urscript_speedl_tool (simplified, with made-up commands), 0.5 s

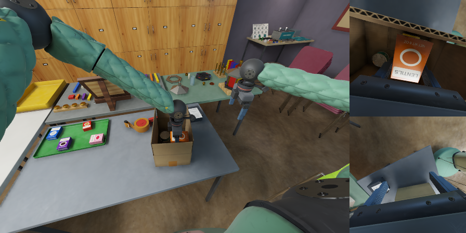R 313 438 519, 0 100 0, 4 0 -100, 110. L 10 590 456, 0 100 1, 4 1 -100, 69. Base. Camera 750, 0 68 73, 100 0 0

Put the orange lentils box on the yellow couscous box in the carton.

right: speedl(in_tool([0.001, 0.001, 0.000, 0.00, 0.00, 0.00]), a=5)
right: rq_move(0)
left: speedl(in_tool([0.000, 0.000, 0.175, 0.00, 0.00, 0.00]), a=5)
left: rq_move(109)
set_base([0.000, 0.000, 0.000])
